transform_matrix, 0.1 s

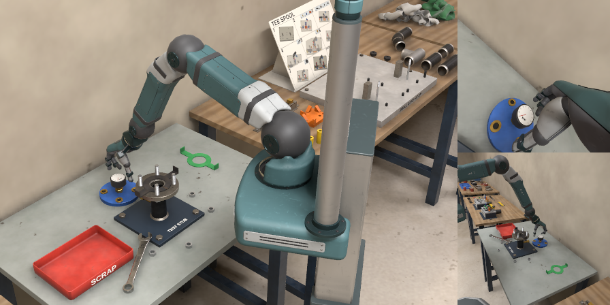R 619 -304 95, -2 0 -100, 87 -49 -2, 66, tips 15 -2 125, 18 98 126, 6 60 110. Base. Camera -112 1333 1333, 19 -81 -55, -97 -23 0
matrix: 0.491 0.871 -0.019 0.619 0.871 -0.491 0.004 -0.304 -0.006 -0.018 -1.000 0.095; gripper: 0.066; thumb: 0.015 -0.002 0.125; index: 0.018 0.098 0.126; middle: 0.006 0.060 0.110
base: 0.000 0.000 0.000

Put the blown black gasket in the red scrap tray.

matrix: 0.492 0.870 -0.020 0.619 0.870 -0.492 0.002 -0.304 -0.008 -0.018 -1.000 0.095; gripper: 0.072; thumb: 0.015 -0.012 0.123; index: 0.015 0.106 0.124; middle: 0.006 0.045 0.077
